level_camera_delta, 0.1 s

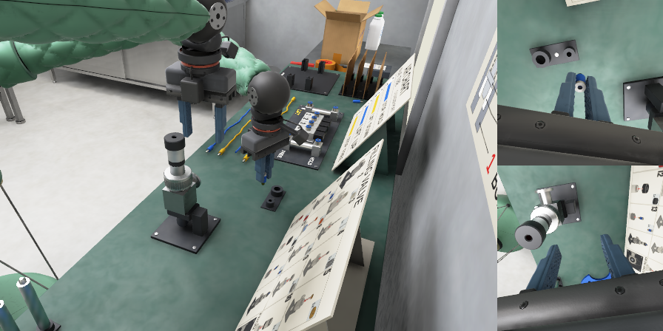R -74 317 580, 0 100 1, 95 0 -32, 54. L 51 491 695, 0 100 0, -73 0 -68, 14. Camera 1378, 2 56 83, 100 -3 0

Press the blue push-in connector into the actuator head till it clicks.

R543499472500500500500 L473456489500500500486
